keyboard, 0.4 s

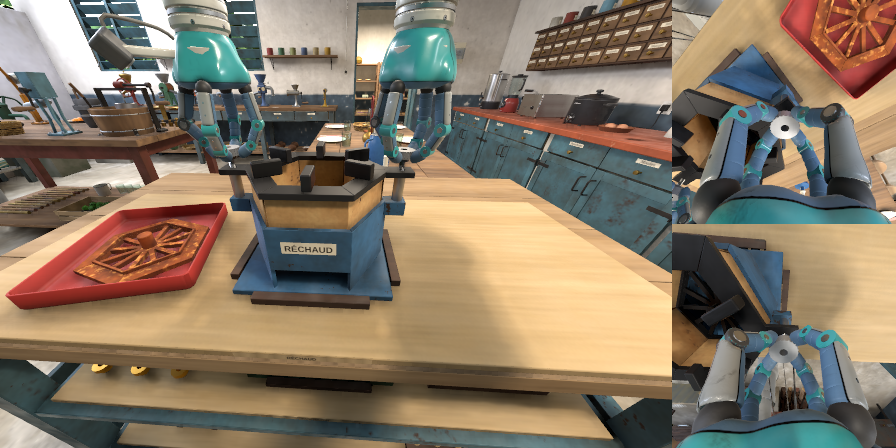R 92 77 310, 0 100 0, 71 0 -70, 21, tips 0 -18 121, 17 0 121, 0 17 121, -17 0 121. L -150 78 324, -1 100 0, -100 -1 -8, 22, tips 0 19 121, 18 0 121, 0 -16 120, -18 0 120. Base. Head 6 32. Camera 271, 0 53 85, 100 0 0

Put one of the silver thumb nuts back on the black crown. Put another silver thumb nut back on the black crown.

R> f10 e1 x15 L> f9 s1 e2 x15 index 0 0 1
